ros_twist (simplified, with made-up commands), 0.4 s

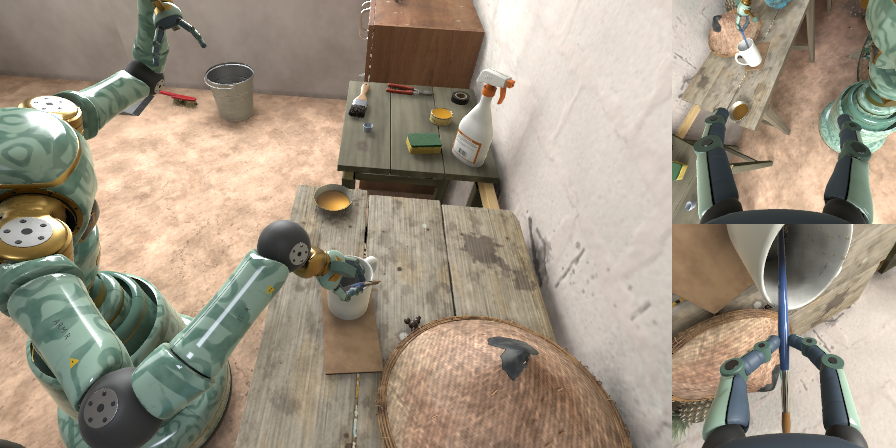R 517 -321 138, 65 -3 -76, 54 72 43, 5, tips 0 -8 97, 0 7 97. L 343 181 315, 6 -81 -59, -94 15 -30, 83, tips 0 50 96, 0 -49 97. Camera 342 -634 655, 26 63 -73, 93 -36 3

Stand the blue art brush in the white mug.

right_twist: {linear: {x: 0.000, y: 0.000, z: 0.000}, angular: {x: 0.00, y: 0.00, z: 0.00}}
right_gripper: {position: 0.014}
right_thumb: {thumb_x: 0.000, thumb_y: -0.025, thumb_z: 0.003}
right_index: {index_x: 0.000, index_y: 0.034, index_z: 0.009}
left_twist: {linear: {x: 0.000, y: 0.000, z: 0.000}, angular: {x: 0.00, y: 0.00, z: 0.00}}
left_gripper: {position: 0.083}
left_thumb: {thumb_x: 0.000, thumb_y: 0.000, thumb_z: 0.000}
left_index: {index_x: 0.000, index_y: 0.000, index_z: 0.000}
